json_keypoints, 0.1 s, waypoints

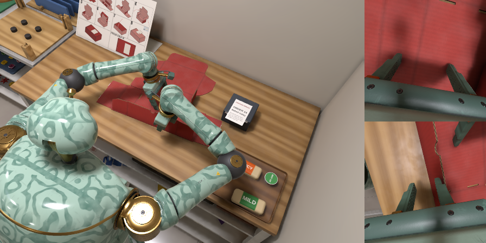R 508 -86 889, 5 22 -97, 100 5 6, 40. L 650 1 837, 2 -31 -95, -100 -6 0, 95. Base. Camera -15 -395 1821, 51 22 -83, 46 -89 5
{"right": {"points": [501.7, -111.9, 1006.1, 477.9, -87.2, 887.2, 538.0, -84.2, 891.1]}, "left": {"points": [647.9, 37.5, 951.3, 592.7, -2.7, 837.1, 707.4, 3.9, 837.2]}, "base": [0.0, 0.0, 0.000]}

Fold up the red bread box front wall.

{"right": {"points": [451.3, -173.5, 989.7, 427.6, -150.2, 870.4, 488.5, -147.0, 874.5]}, "left": {"points": [648.5, 35.8, 941.6, 592.7, -4.9, 827.6, 708.4, 3.2, 827.1]}, "base": [-0.1, -0.1, -0.001]}
